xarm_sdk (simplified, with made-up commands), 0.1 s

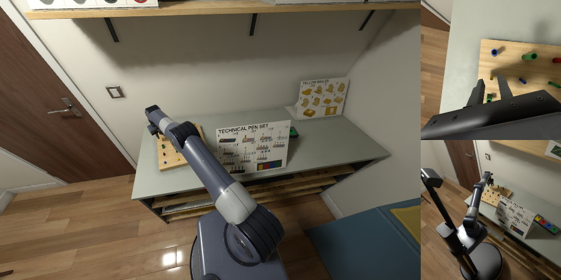R 693 362 910, 18 10 -98, 50 -87 1, 30. Base. Head -9 49. Camera 19 142 1598, 64 -11 -76, -16 -99 0
arm.set_servo_cartesian([692.6, 362.2, 910.5, 179.5, -12.0, 30.1])
arm.set_gripper_position(235)
base.move(0.0, 0.0, 0.0)
head.move(-9.4, 49.3)

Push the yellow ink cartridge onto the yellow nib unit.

arm.set_servo_cartesian([693.4, 362.1, 895.3, 179.6, -12.0, 30.1])
base.move(0.0, -0.1, 0.0)
